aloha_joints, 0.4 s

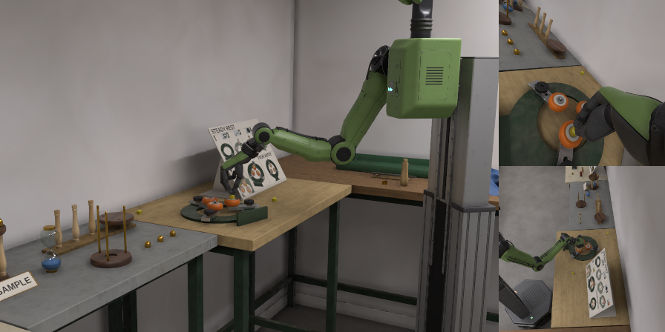R joints 21 9 88 -73 14, 600 -243 80, 0 0 -100, 97 -26 0, 0, tips 15 41 124, 24 50 125, 6 50 125, -10 40 62. Torso joints 852. Base. Camera 916 1727 537, -18 -97 -18, -98 19 1
[0.366, 0.161, 1.530, -1.273, 0.252, 0.00, 0.015, 0.041, 0.124, 0.024, 0.050, 0.125, 0.006, 0.050, 0.125, -0.010, 0.040, 0.062, 0.852, 0.000, 0.000, 0.000]

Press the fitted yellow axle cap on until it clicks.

[0.374, 0.159, 1.486, -1.237, 0.251, 0.00, 0.015, 0.045, 0.122, 0.024, 0.049, 0.124, 0.006, 0.048, 0.124, -0.010, 0.041, 0.061, 0.852, 0.000, 0.000, 0.000]
